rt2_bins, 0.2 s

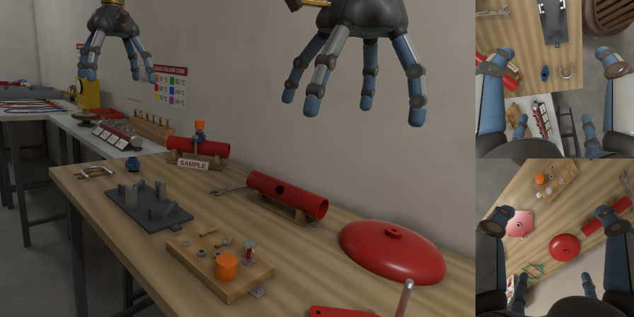R 715 -390 1205, 1 1 -100, 100 -9 1, 195, tips 0 -110 179, 109 0 179, 0 109 179, -109 0 179. L 695 258 1198, 1 -3 -100, -89 -45 0, 195, tips 0 110 179, 110 0 179, 0 -110 179, -110 0 179. Base. Camera 218 -539 1238, 78 56 -29, 60 -79 9

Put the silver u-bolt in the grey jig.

0 128 128 128 128 128 128 0 128 128 128 128 128 128 128 128 128 128 128 128 128 128 128 128 128 128 0 128 128 128 128 128 128 128 128 128 128 128 128 155 150 118
